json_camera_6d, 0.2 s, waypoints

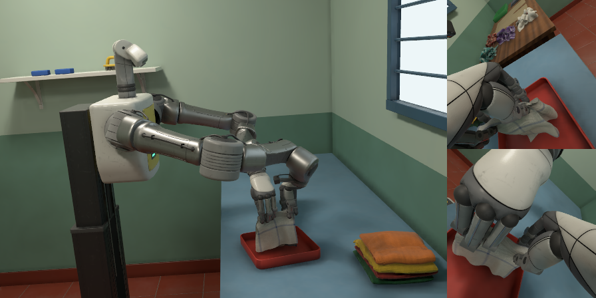R 221 219 1482, 7 97 24, -18 -22 96, 0, tips 18 44 133, 24 61 135, 7 61 135, -12 57 131. L 133 230 1466, 12 97 21, -26 -17 95, 0, tips 18 -45 134, 24 -61 135, 6 -62 135, -11 -58 132. Base. Camera 1482, -7 -97 -22
{"right": {"position": [0.221, 0.219, 1.482], "rotation": [-0.980, 0.111, -0.163, -0.184, -0.220, 0.958], "gripper": 0.000, "thumb": [0.018, 0.044, 0.133], "index": [0.024, 0.061, 0.135], "middle": [0.007, 0.061, 0.135], "ring": [-0.012, 0.057, 0.131]}, "left": {"position": [0.133, 0.230, 1.466], "rotation": [-0.958, 0.172, -0.230, -0.259, -0.170, 0.951], "gripper": 0.000, "thumb": [0.018, -0.045, 0.134], "index": [0.024, -0.061, 0.135], "middle": [0.006, -0.062, 0.135], "ring": [-0.011, -0.058, 0.132]}, "base": [0.000, 0.000, 0.000]}

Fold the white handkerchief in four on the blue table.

{"right": {"position": [0.218, 0.200, 1.487], "rotation": [-0.980, 0.110, -0.164, -0.185, -0.221, 0.957], "gripper": 0.000, "thumb": [0.018, 0.051, 0.130], "index": [0.024, 0.056, 0.133], "middle": [0.007, 0.059, 0.134], "ring": [-0.012, 0.058, 0.131]}, "left": {"position": [0.129, 0.211, 1.470], "rotation": [-0.958, 0.170, -0.230, -0.259, -0.172, 0.950], "gripper": 0.000, "thumb": [0.019, -0.054, 0.130], "index": [0.024, -0.056, 0.134], "middle": [0.006, -0.059, 0.134], "ring": [-0.011, -0.057, 0.131]}, "base": [0.000, 0.000, 0.000]}
